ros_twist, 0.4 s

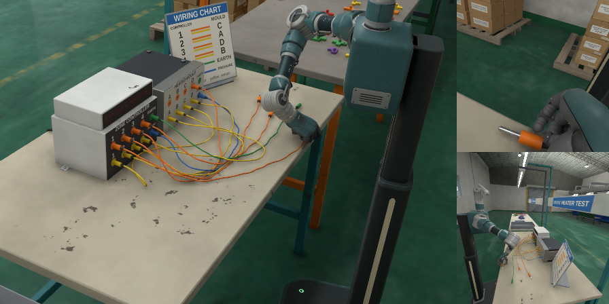R 211 -245 851, -5 -46 -89, -99 10 1, 12, tips 17 28 106, 17 66 108, 6 44 74, -10 40 66, -22 39 60. Base. Camera 107 1688 1948, 16 -83 -53, -97 -24 7

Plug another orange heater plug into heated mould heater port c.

twist: {linear: {x: 0.000, y: -0.001, z: -0.004}, angular: {x: 0.00, y: 0.00, z: 0.00}}
gripper: {position: 0.004}
thumb: {thumb_x: 0.000, thumb_y: 0.000, thumb_z: 0.000}
index: {index_x: 0.001, index_y: -0.008, index_z: 0.001}
middle: {middle_x: 0.000, middle_y: 0.000, middle_z: 0.000}
ring: {ring_x: 0.000, ring_y: 0.000, ring_z: 0.000}
little: {little_x: 0.000, little_y: 0.000, little_z: 0.000}
cmd_vel: {linear: {x: 0.000, y: 0.000}, angular: {z: 0.000}}
